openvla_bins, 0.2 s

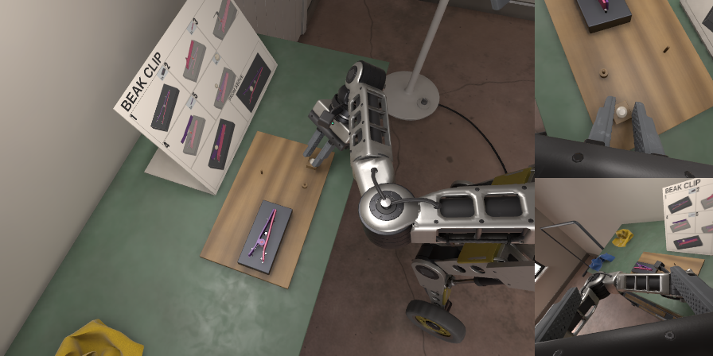R 289 -274 552, -75 65 15, -36 -58 73, 110. L 104 -48 868, -41 68 61, -56 -71 42, 22. Camera 797, -6 -46 -88

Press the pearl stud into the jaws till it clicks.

128 128 128 128 128 128 255 128 130 132 128 128 128 51
